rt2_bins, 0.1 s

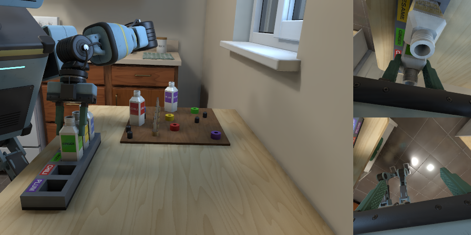R 358 -279 1041, 0 0 -100, 0 -100 0, 110. L 467 47 886, 23 -30 -93, 76 65 -2, 43. Base. Camera 1062 -317 1153, -56 76 -32, 80 60 4

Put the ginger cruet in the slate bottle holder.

0 128 128 128 128 128 128 0 128 128 126 128 128 128 185 128 128 128
